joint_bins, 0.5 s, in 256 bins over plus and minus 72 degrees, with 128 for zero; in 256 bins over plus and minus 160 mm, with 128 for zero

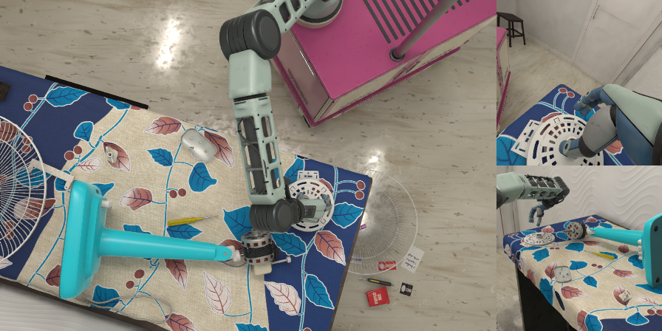R joints -22 51 53 70 3 80 -71, 618 504 101, -21 -22 -95, -77 63 3, 48, tips 13 9 105, 20 69 105, 5 70 105, -8 34 56, -17 33 50. Camera 784 449 1352, -4 -9 -100, -88 47 0

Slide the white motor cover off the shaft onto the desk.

131 123 130 131 130 130 129 153 128 128 128 128 128 128 128 128 128 128 128 128 128 128 128
